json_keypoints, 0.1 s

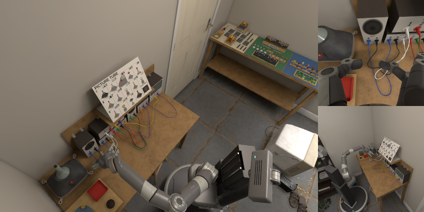R 805 -15 177, 55 -36 -75, -61 -79 -7, 41, tips 0 -33 158, 30 123 159, 0 31 160, -30 122 159. Camera 449 423 1460, 0 -59 -81, -99 -10 7
{"arm": {"points": [738.9, 28.3, 267.6, 823.4, 9.1, 179.2, 786.6, -38.9, 175.2], "thumb": [0.0, -33.1, 157.7], "index": [30.3, 122.9, 158.7], "middle": [0.0, 30.7, 159.7], "ring": [-30.3, 122.4, 159.1]}}

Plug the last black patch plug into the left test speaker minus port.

{"arm": {"points": [701.3, 34.6, 283.9, 784.9, 5.9, 197.3, 745.3, -39.8, 195.3], "thumb": [0.0, -33.1, 157.8], "index": [30.3, 124.9, 156.8], "middle": [0.0, 30.9, 159.6], "ring": [-30.3, 125.3, 156.2]}}
